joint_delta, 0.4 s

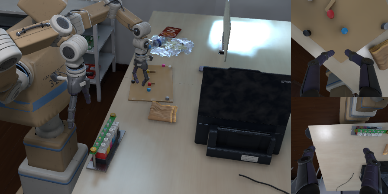R joints 153 36 -113 125 -75 49 85, 280 -246 386, 0 0 -100, 0 100 0, 126, tips 0 -74 146, 0 74 147. L joints 102 76 -124 102 -66 -2 -95, 295 501 77, 0 -1 -100, 86 -50 0, 27, tips 0 22 146, 0 -21 147. Torso joints 499. Base. Camera 722 -1154 1094, -19 82 -55, 97 25 2

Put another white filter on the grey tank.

R500500499500500500499500t500500500i500500500 L442500501246546595447499t500500500i500500500 B500500500
